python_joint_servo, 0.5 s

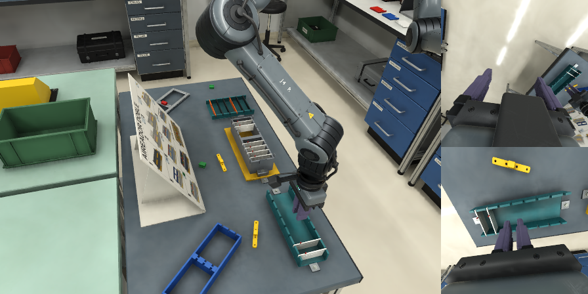R joints 41 64 -88 93 -47 -21 39, 326 -403 937, 0 0 -100, -95 32 0, 14. L joints 25 -10 -42 87 22 -114 21, 461 -53 1154, 0 0 -100, 0 -100 0, 94. Torso joints 697. Base. Camera 625 -867 1631, -61 42 -67, 55 83 1
right.servo_j([0.715, 1.125, -1.528, 1.628, -0.828, -0.368, 0.679])
right.gripper.move(0.014)
left.servo_j([0.435, -0.180, -0.727, 1.527, 0.391, -1.998, 0.373])
left.gripper.move(0.094)
torso.move(0.697)
base.move(0.000, 0.000, 0.000)

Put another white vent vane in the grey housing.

right.servo_j([0.739, 0.947, -1.511, 1.283, -0.825, -0.259, 0.549])
left.servo_j([0.435, -0.181, -0.727, 1.526, 0.391, -1.998, 0.372])
